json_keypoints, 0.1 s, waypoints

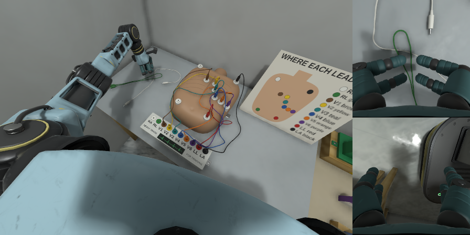R -51 -290 429, -5 0 -100, -6 100 0, 112, tips 19 -66 131, 19 66 131, -19 66 131, -19 -66 131. L 611 363 842, 9 -23 -97, -90 -44 2, 14, tips 19 15 109, 19 -15 109, -19 -15 109, -19 15 109. Base. Head 20 62. Camera 113 22 1359, 44 16 -88, 33 -94 0
{"right": {"points": [-45.3, -290.1, 548.6, -47.6, -356.0, 428.6, -54.8, -224.5, 428.9], "thumb": [18.6, -66.0, 131.1], "index": [18.6, 65.9, 131.1], "middle": [-18.6, 65.8, 131.2], "ring": [-18.6, -65.9, 131.1]}, "left": {"points": [600.1, 390.8, 957.8, 595.9, 355.9, 841.8, 626.5, 370.7, 841.2], "thumb": [18.6, 14.9, 109.3], "index": [18.6, -15.3, 109.0], "middle": [-18.6, -14.8, 109.2], "ring": [-18.6, 15.0, 109.0]}, "base": [0.0, 0.0, 0.000], "head": [0.341, 1.082]}

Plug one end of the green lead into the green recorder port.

{"right": {"points": [-45.3, -291.2, 548.7, -48.0, -356.1, 428.2, -55.2, -224.6, 429.5], "thumb": [18.6, -65.8, 131.2], "index": [18.6, 65.7, 131.2], "middle": [-18.6, 65.7, 131.2], "ring": [-18.6, -65.7, 131.2]}, "left": {"points": [605.5, 379.8, 926.1, 597.5, 356.4, 807.5, 628.0, 371.5, 807.3], "thumb": [18.6, 15.8, 109.3], "index": [18.6, -15.9, 108.8], "middle": [-18.6, -14.8, 109.3], "ring": [-18.6, 15.4, 109.1]}, "base": [0.1, -0.1, 0.000], "head": [0.339, 1.082]}
